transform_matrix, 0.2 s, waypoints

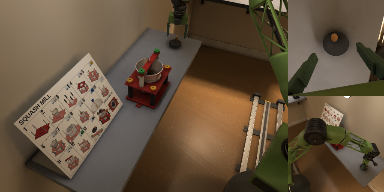R 928 -266 79, 0 0 -100, -89 -45 0, 96. Base. Camera 247 839 855, 45 -53 -72, -76 -66 1
matrix: 0.452 -0.892 -0.001 0.928 -0.892 -0.452 -0.002 -0.266 0.001 0.002 -1.000 0.079; gripper: 0.096
base: 0.000 0.000 0.000

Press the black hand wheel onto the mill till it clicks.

matrix: 0.451 -0.892 0.001 0.928 -0.892 -0.451 -0.002 -0.266 0.003 0.001 -1.000 0.047
